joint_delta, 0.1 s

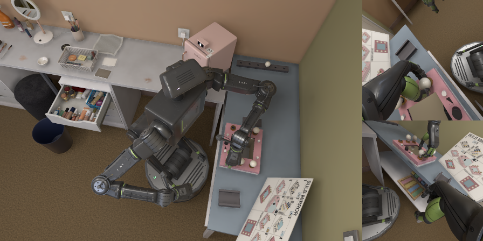R joints -40 57 21 135 86 -62 -24, 236 -244 65, -18 20 -96, 65 76 3, 26, tips 15 18 124, 15 75 126, 6 43 74, -10 40 66, -21 39 59. L joints 85 29 -100 116 74 -66 22, 349 36 87, -13 34 -93, -34 87 37, 29, tips 16 -24 124, 23 -67 125, 6 -68 125, -10 -40 61, -21 -39 55. Torso joints 388. Base. Camera 437 -542 1441, -29 40 -87, 81 59 0

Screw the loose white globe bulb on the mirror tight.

R500500500500501500500499t500500500i500500500m500500500r500500500l499500500 L505486498468601516167485t500481495i499508498m500507498r500500498l500500499 B500500500
